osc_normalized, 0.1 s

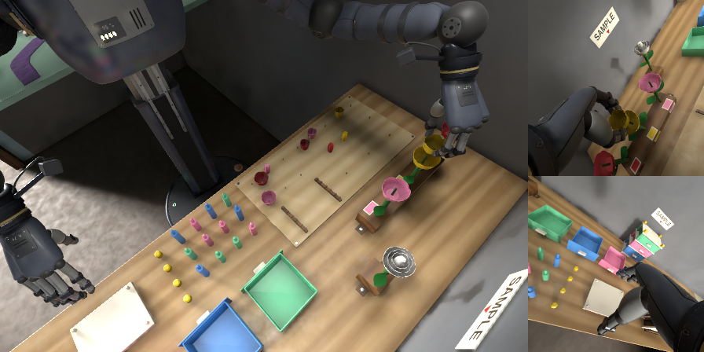R 431 -310 213, 0 0 -100, 100 0 0, 96, tips 15 -12 123, 21 106 124, 4 106 125, -13 107 122, -28 104 102. L 629 437 229, -1 0 -100, -93 37 0, 34, tips 15 -22 124, 24 -71 125, 7 -71 125, -10 -42 56, -22 -42 51. Base. Camera 772 -32 742, -48 21 -85, 54 84 -10

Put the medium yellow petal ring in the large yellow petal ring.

[0.000, 0.000, 0.000, 0.000, 0.000, 0.000, -1.00, 0.000, 0.000, 0.000, 0.000, 0.000, 0.000, 0.000, 0.000, 0.000, 0.000, 0.000, 0.000, 0.000, 0.000, 0.000, 0.002, -0.005, -0.017, 0.000, 0.000, 0.000, 0.60, 0.000, 0.000, 0.000, 0.000, 0.000, 0.000, 0.000, 0.000, 0.000, 0.000, 0.000, 0.000, 0.000, 0.000, 0.000, 0.000, 0.000, 0.000]
